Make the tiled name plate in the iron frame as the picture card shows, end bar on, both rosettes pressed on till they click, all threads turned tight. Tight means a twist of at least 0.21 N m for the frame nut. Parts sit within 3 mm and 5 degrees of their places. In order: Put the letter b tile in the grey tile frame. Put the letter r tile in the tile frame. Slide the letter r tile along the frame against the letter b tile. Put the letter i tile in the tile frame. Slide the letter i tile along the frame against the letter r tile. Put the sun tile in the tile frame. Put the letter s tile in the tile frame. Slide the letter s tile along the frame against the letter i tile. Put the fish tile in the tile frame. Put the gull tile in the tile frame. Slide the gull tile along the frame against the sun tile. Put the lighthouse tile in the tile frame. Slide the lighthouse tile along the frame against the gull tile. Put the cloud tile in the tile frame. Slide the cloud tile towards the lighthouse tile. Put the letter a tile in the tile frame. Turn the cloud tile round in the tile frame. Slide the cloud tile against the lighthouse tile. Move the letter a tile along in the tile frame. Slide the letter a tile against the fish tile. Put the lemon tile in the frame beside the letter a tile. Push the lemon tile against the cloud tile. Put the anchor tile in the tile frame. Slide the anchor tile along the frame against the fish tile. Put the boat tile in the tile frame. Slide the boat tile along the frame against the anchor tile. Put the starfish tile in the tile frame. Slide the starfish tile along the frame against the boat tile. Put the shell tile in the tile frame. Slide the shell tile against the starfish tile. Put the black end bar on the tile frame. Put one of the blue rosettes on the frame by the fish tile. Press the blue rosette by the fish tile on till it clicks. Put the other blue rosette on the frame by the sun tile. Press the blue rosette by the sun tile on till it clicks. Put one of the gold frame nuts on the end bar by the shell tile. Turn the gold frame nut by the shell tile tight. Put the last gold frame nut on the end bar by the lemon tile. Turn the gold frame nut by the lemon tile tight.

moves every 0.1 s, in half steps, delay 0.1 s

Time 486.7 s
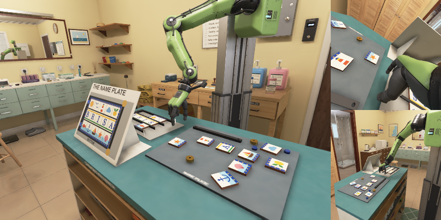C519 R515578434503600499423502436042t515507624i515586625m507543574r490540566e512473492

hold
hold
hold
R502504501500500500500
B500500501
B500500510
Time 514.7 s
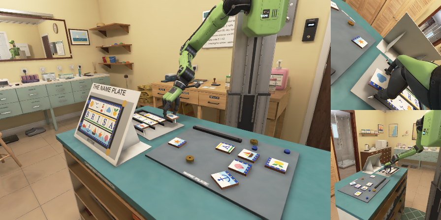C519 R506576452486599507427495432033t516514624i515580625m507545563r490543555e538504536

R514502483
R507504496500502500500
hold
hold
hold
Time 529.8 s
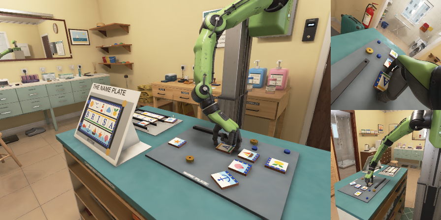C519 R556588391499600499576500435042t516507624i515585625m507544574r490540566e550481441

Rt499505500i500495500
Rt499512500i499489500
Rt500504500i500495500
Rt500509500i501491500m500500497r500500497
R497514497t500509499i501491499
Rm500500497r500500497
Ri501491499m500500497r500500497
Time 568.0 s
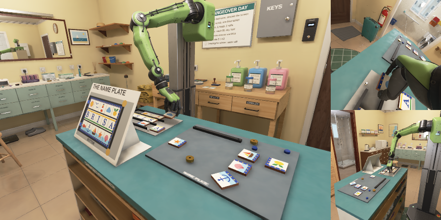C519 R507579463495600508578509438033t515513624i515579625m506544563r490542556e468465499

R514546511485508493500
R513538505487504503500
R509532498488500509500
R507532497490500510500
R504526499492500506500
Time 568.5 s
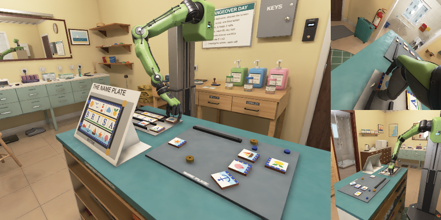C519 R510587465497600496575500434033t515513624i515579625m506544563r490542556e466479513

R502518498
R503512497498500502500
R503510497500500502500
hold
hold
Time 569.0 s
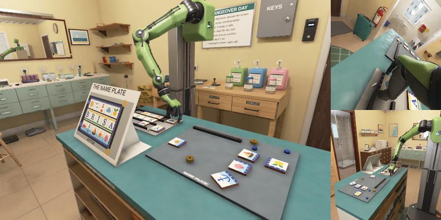C519 R510588466494600493575500434033t515513624i515579625m506544563r490542556e467483517

Rt501507500i500494500r500501500
Rt500502500i500498500r500501500
Rt500499500i500501500r500499500
Rt500497500i500502500r500499500
Rt500496500i500503500
Rt500495500i500504500
Rt500494500m500499505r500499504
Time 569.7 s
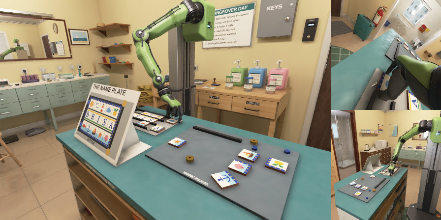C519 R510589465494600493575500434036t515512624i515582625m506544563r490542556e467483516

Rt500494500m500500506r500499505
Rm500500506r500500506
Rm500500506r500499506
R503508497500500502500m500499505
R503506495498500508500i500501500r500499503
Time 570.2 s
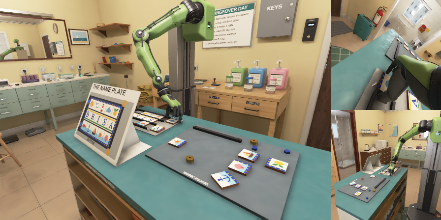C519 R510589465494600493575500434043t515506624i515585625m506544570r490541563e467483517

R502504492496498516500
R502502492495498523500t500502500
R499500494493498529500
R499500496494496527500
R497500497495496523500
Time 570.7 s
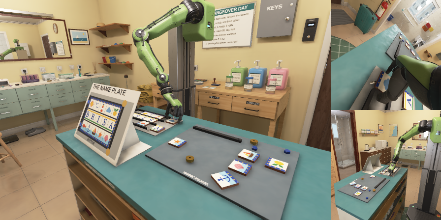C519 R509588465479597489575509434043t515507624i515586625m506543574r490540566e467483516

R491502502498496518500
R488502508501496513500
R486504509503498505500
R488506508504500499500
R493506503
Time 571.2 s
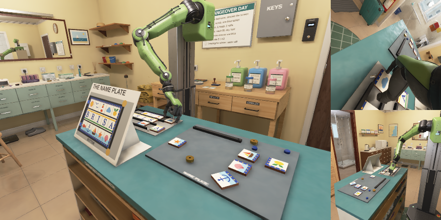C519 R505587466466593487575518437043t515507624i515586625m506543574r490540566e466482516

Ri501499500
hold
Ri501498500
Ri501498501
hold
R498506500502500500500i501498501
R488506508507502497500i501498500
R474506517512502492500
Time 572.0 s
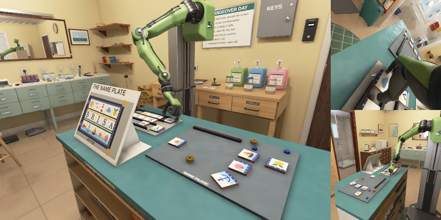C519 R504587467468594488575518437043t515507624i515587626m506543574r490540566e466480515

R454508529519502488500
R442508538524500483500
R437510541525500481500
R440510540523500481500i501496500
R445510535518502484500i501494501
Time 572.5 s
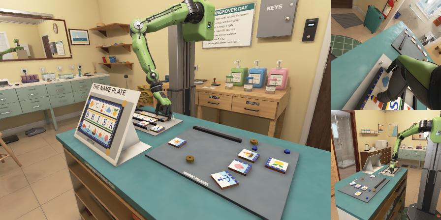C519 R493587475482598504578517439044t515507624i514590625m506543574r490540566e464472512

R454508529516502485500
R474502515512500484500i501495500
R489494504509498479500
R497484495509494471500i500501500
R495476495510494467500i499503500
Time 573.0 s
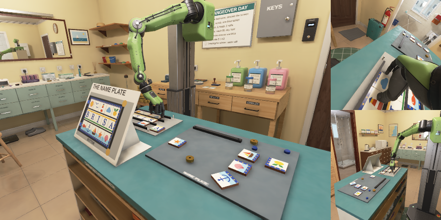C519 R486585480499599514580510441040t515507624i516582625m506543574r490540566e462470513

R493478496509494471500i499503500
R494484499507496479500
R496494499505498487500
hold
hold
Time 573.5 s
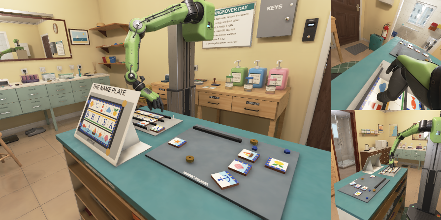C519 R485578480517596520583497444042t515508624i515586625m506543574r490540566e463471512

hold
hold
R497516485497500505500
R499520467491500512500
R508518436486498517500
R517512407481498520500
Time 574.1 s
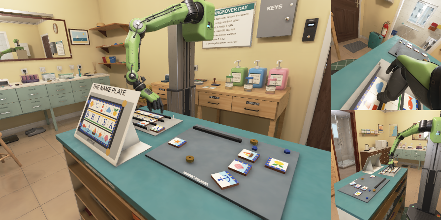C519 R485580476512598517583499444042t515508624i515586625m506543574r490540566e463471512

R518508387477500528500
R510506383474502533500
R496508399474506535500
R483508420476510533500
R483506441482508527500
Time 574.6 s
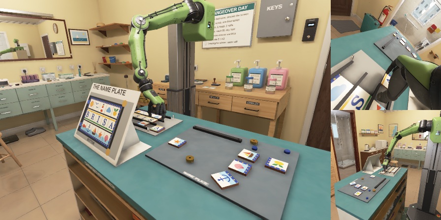C519 R486579450486599496581509442042t515508624i515586625m506543574r490540566e468469502

R489504457488506516500
R496506474494502507500
hold
hold
hold
hold
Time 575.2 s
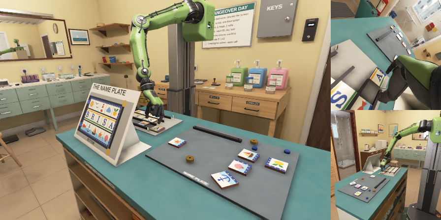C519 R483578443476596489578513438042t515508624i515586625m506543574r490540566e469469500

R510522490493500496500
R522534485486500491500
R525542487484500490500
R523540491485500493500
R516538493488500499500
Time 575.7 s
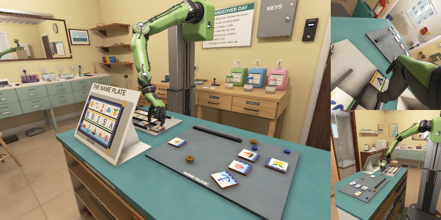C519 R487582441480596482578504437042t515508624i515586625m506543574r490540566e469477505

R508534494491500504500
R503530497493500505500
R501524496495500505500
hold
hold
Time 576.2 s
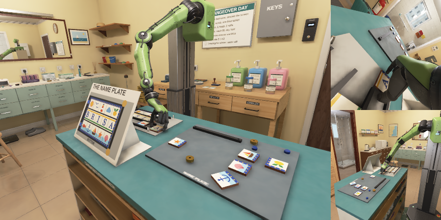C519 R489589441479594474578500437043t514507624i515586625m506543574r490540566e472487510

Rt501501501
hold
hold
Rt502502500
Rt501503500i500496500
Rt501511500i500489500
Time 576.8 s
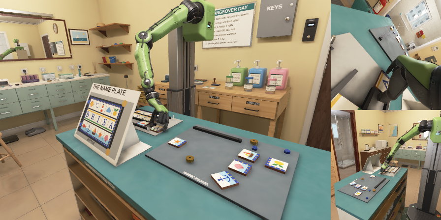C519 R489589441478594474578501437042t514507625i515586625m506543574r490540566e471487510

hold
Rt501511500i500495500
Rt502500500
Rt502504500i501493499m500500498r500500498
Rt502505500i501491499m500500497r500500497
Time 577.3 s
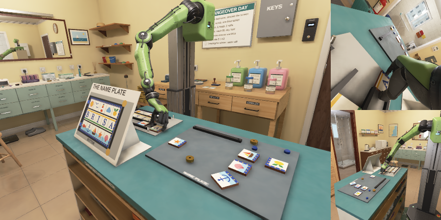C519 R489589441478594474578501437035t513511624i515579626m506543574r490540566e471487511

Rt502508500i501490499m500500497
Ri501490499m500500497r500500497
Rm500500497r500500497
Rm500500497
Rm500500497r500500497
hold
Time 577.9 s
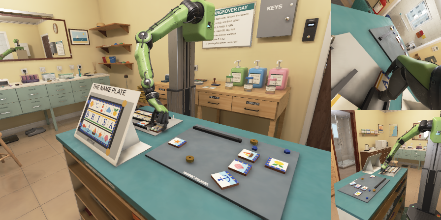C519 R489589441478594474578501437035t513511625i515578625m506543567r490540560e472487510

Rm500500497r500501497
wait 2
R497500495502500498500m500501498r500501499
R495490493504498499500
R497476493508498502500
R505468497512498501500m500501499r499501499
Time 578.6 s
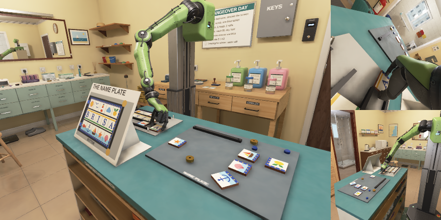C519 R489587440478594475578502438034t515512625i515577625m506544563r490542557e471485509

R514468503515500499500
R522478513517500498500
R533482528524502495500
R538484539528504494500t499508499
R535490537524504495500
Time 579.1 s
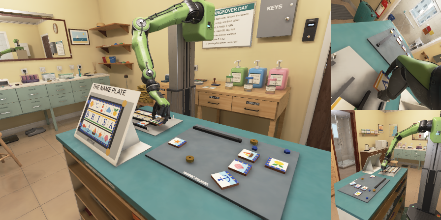C519 R492579444479597488578509438035t515512625i515577625m506545562r489543556e469470500

R524498528517502498500
R513504515
hold
hold
hold
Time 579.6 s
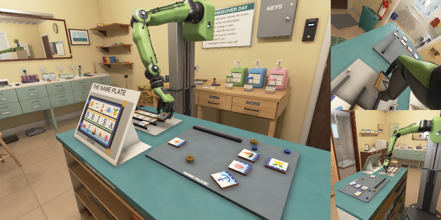C519 R498576451481598501577516439035t513512624i515577625m506545562r489543556e470463495

hold
hold
hold
R501518496497502495500
R499528494491506488500
R503540497488506483500
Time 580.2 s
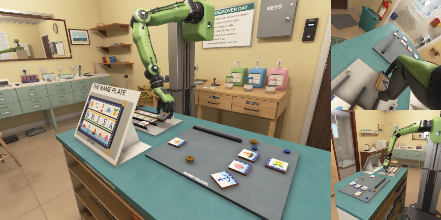C519 R498577451482598501577514438035t513512624i515577625m506545562r489543556e470464495

R508546502485506484500
R509546504485502494500
R508538502487502503500
R505530497490500508500
R505526497492500506500
